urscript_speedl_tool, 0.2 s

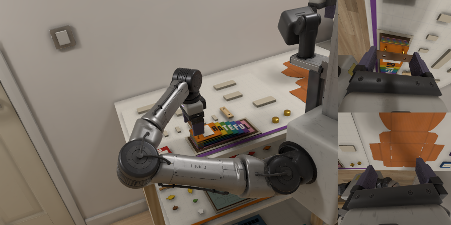R 544 411 1197, 0 100 0, 87 0 48, 94. L -12 589 836, 0 100 0, -29 0 96, 79. Base. Camera 684, -9 53 84, 99 16 0

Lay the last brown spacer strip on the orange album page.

speedl(in_tool([0.000, 0.000, 0.000, 0.00, 0.00, 0.00]), a=5) # right
rq_move(0) # right
speedl(in_tool([-0.008, -0.001, 0.015, 0.00, 0.00, 0.00]), a=5) # left
rq_move(66) # left
set_base([0.000, 0.000, 0.00])
